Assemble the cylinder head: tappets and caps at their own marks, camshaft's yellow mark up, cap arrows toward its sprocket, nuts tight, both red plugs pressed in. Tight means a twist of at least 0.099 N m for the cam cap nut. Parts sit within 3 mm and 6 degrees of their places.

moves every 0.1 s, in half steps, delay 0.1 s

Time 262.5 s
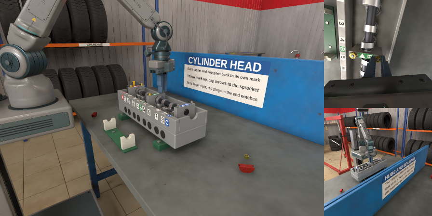C520 R497550439500600501580500560012e430438420

R500500500500622500500
R500500500500620500500
R502500500500620500500
R502500500502622500500
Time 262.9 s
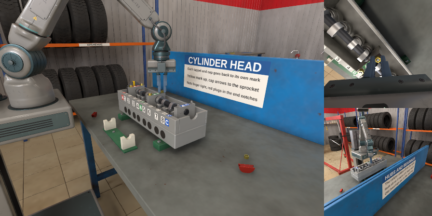C520 R497550439500600500598500478012e429437427

R502502500502622500500
R502502500500622500500
R504502501500620500500
R504502501500620500500
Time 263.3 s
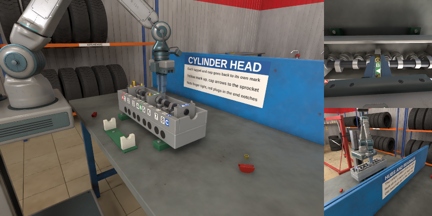C520 R497550439500600500545500411012e428437434

R504502499500622500500
R504502499500622500500
R504502499500622498500
R504502499500620498500
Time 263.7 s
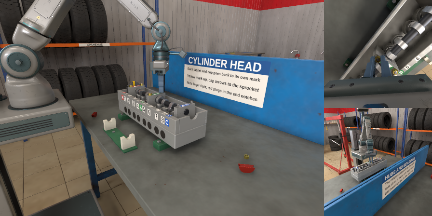C520 R497550439500600499461499408012e427438442

R502502498500620500500
R503502496500622500500e497514544
R503502496500622500500
R503502496500622500500
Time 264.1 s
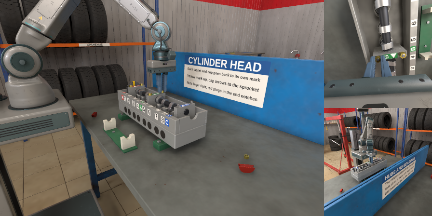C520 R497550440499600500404499471012e426441450

R501502496500622500500
R501502496500622500500
R499504496500620500500
R499504496500612500500
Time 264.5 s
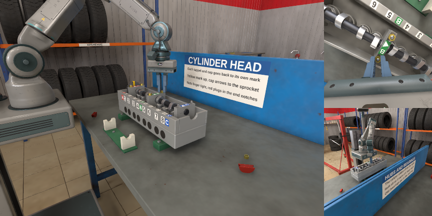C520 R497550440500600500416500554012e426444458

R498502498500574502500
hold
hold
hold
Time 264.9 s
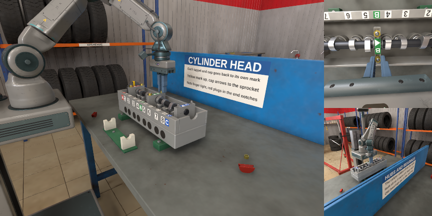C520 R498550440500600500438500579012e425446462

R498502498500500500510
R498502498500500500509
hold
hold
R498502500500472502500
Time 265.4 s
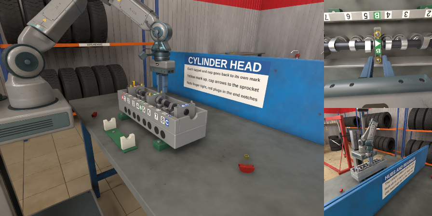C520 R497551439500600500438500579021e425446462

R498500500500426500500
R500500498500392500500
R500498498498382500500
R502500500498380500500
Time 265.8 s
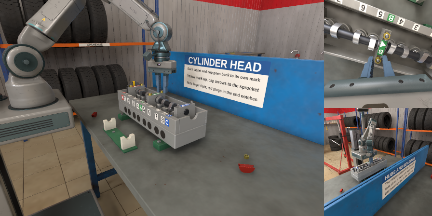C520 R497551439499600500406499535021e426443455

R500498500500378500500
R500498500500378500500
R500500498500380500500
R500500500500380500500
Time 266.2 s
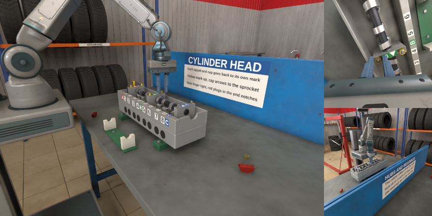C520 R497551439500600499413499450021e427440447

R500500500500378500500
R500500500500378500500
R500498500498380500500
R500498500498380500500
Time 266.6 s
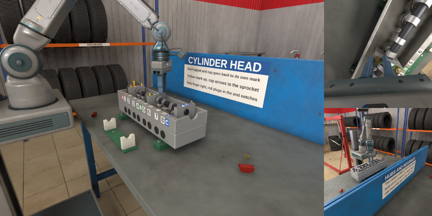C520 R497551439500600499493499400021e427438439

R500500500500378500500
R500500500500378500500
R502500500500380500500
R500500500498380500500
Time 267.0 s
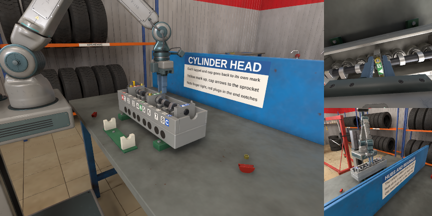C520 R497551439500600500572500431021e428437431

R500500500498380500500
R500500500500378500500
R500500500500378500500
R500500500500380500500
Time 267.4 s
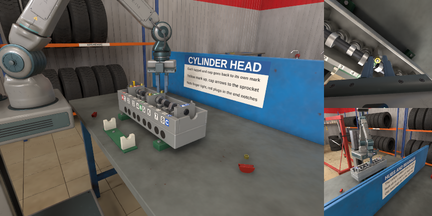C520 R497551439500600500600500500021e429437424

R500500500500380500500e504502472
R500500500500378500500
R500500500498378500500
R500500498498406500479
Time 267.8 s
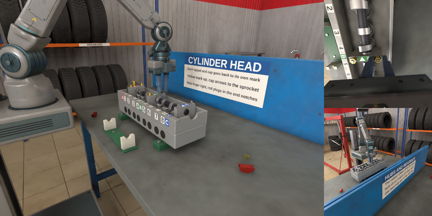C520 R497551439500600500556500583021e431438418

R500500500500452500500
R498500500
hold
R498500500500528500500
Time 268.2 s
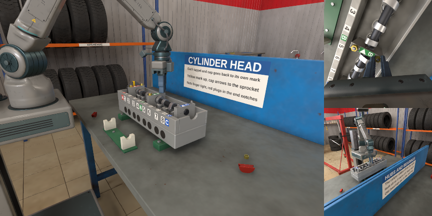C520 R497551439500600500537500593012e431439416

R498500500502574500500
R498500500502610500500
R500500500500622500500
R500500500500622500500
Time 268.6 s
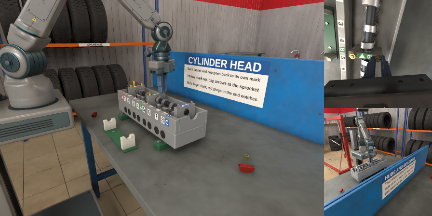C520 R497551439500600501581500559012e430438421

R500500502500622500500
R502500502502622500500
R502500502502624500500
R502500500500624500500
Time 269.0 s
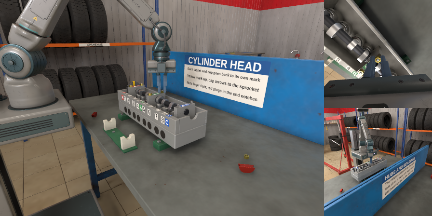C520 R497551439500600500597500476012e429437429

R502500500500622500500
R504500501500622498500
R504500501500624498500
R504502501500624498500
